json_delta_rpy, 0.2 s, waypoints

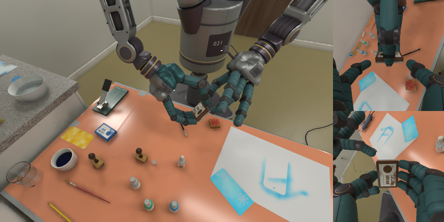R 577 -351 179, 51 59 -63, 12 -77 -63, 60, tips 0 -47 231, 37 40 234, 0 41 234, -37 41 234. L 582 -292 205, 13 -76 -64, -85 25 -47, 111, tips 0 71 232, 37 -162 209, 0 -68 234, -37 -164 206. Camera 937 -599 685, -60 19 -77, 33 94 -2

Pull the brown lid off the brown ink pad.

{"right": {"position": {"x": 0.2, "y": 0.0, "z": 0.1}, "rotation": {"roll": 0.1, "pitch": 0.0, "yaw": 0.0}, "grip": 0.22, "thumb": {"thumb_x": 0.0, "thumb_y": 27.5, "thumb_z": -7.9}, "index": {"index_x": 0.0, "index_y": -14.5, "index_z": -3.8}, "middle": {"middle_x": 0.0, "middle_y": -14.6, "middle_z": -3.8}, "ring": {"ring_x": 0.0, "ring_y": -12.4, "ring_z": -3.5}}, "left": {"position": {"x": 3.4, "y": -23.4, "z": -20.3}, "rotation": {"roll": 0.0, "pitch": -0.2, "yaw": 0.2}, "thumb": {"thumb_x": 0.0, "thumb_y": -0.5, "thumb_z": 0.0}, "index": {"index_x": 0.0, "index_y": -2.1, "index_z": -2.0}, "middle": {"middle_x": 0.0, "middle_y": -0.1, "middle_z": 0.1}, "ring": {"ring_x": 0.0, "ring_y": 0.5, "ring_z": 0.1}}}
